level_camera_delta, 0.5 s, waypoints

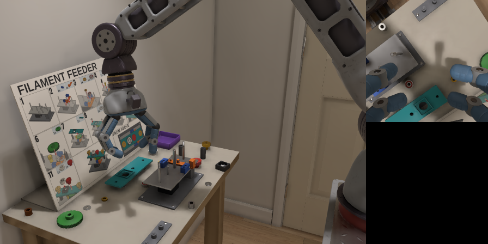R -120 367 726, 11 97 -20, -87 0 -49, 62, tips 18 -43 145, 18 34 135, -18 33 134, -18 -33 134. Base. Camera 495, 0 37 93, 100 1 0

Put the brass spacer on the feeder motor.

R433531478498529499470t500518486i500486496m500488497r500512497 B500500500
